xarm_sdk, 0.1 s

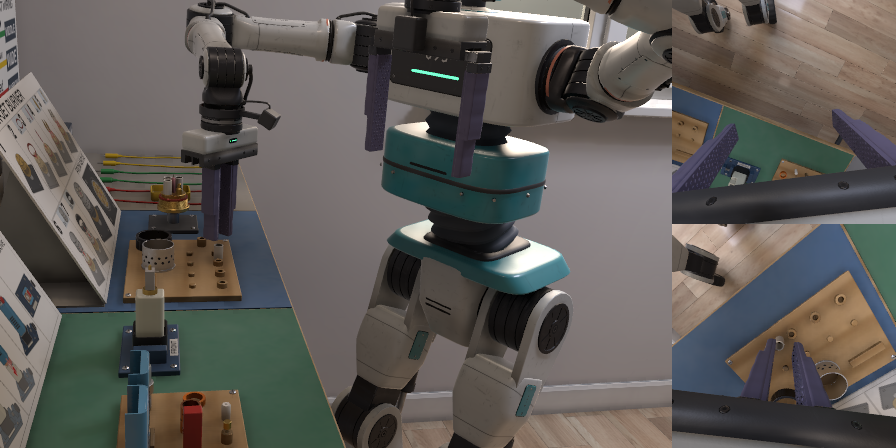R 457 -158 915, 1 0 -100, 97 25 1, 23. L 439 221 1125, 0 0 -100, 0 100 0, 128. Base. Camera 1123 788 1323, -67 -68 -32, -73 68 8
right.set_servo_cartesian([456.8, -158.2, 915.1, 179.7, 0.2, 104.3])
right.set_gripper_position(152)
left.set_servo_cartesian([439.1, 220.6, 1125.0, -180.0, 0.0, -179.9])
left.set_gripper_position(850)
base.move(0.0, 0.0, 0.0)

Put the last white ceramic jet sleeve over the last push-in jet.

right.set_servo_cartesian([450.9, -156.6, 911.9, 179.9, 0.1, 104.2])
left.set_servo_cartesian([439.1, 220.8, 1124.6, -180.0, 0.0, -179.9])
